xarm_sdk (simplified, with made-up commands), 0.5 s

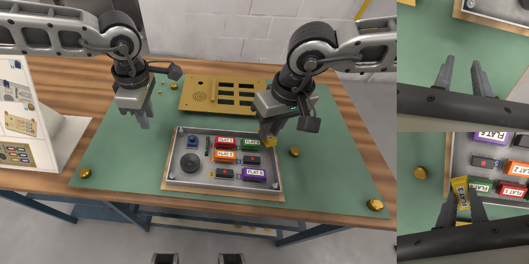R 381 -168 90, 0 0 -100, -28 96 0, 21. L 424 131 88, 0 0 -100, -99 10 0, 29. Base. Head 0 53. Camera 114 0 448, 60 0 -80, 0 -100 0
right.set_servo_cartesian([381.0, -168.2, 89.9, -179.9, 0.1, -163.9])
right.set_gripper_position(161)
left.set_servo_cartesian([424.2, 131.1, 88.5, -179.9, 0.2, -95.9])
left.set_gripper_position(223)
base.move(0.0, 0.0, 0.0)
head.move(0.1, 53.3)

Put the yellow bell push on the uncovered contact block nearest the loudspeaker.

right.set_servo_cartesian([323.8, -92.0, 89.7, -180.0, 0.0, -114.6])
right.set_gripper_position(0)
left.set_servo_cartesian([424.2, 130.9, 88.4, -180.0, 0.2, -95.9])
